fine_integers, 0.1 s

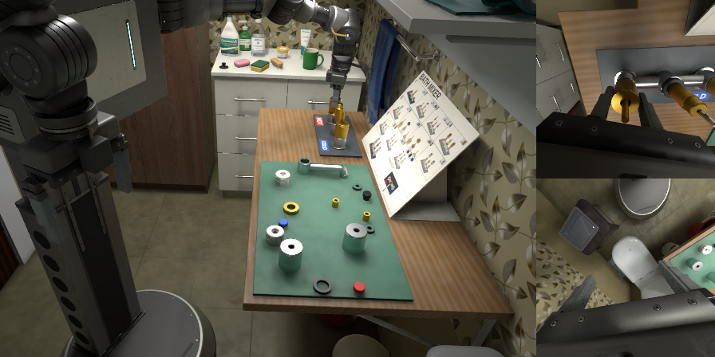R 351 -259 1210, 0 0 -100, 0 100 0, 110. L 390 782 971, 0 0 -100, 18 -98 0, 42. Base. Camera 740 -531 1561, -34 74 -58, 90 44 4
35060,-25934,121035,-10,-31409,-1,11000,38995,78195,97132,31278,2815,28,4204,0,0,0

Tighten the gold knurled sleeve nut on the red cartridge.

35038,-25975,121008,-11,-31409,-7,11000,38941,78159,97122,31003,-4970,22,3163,-1,0,5
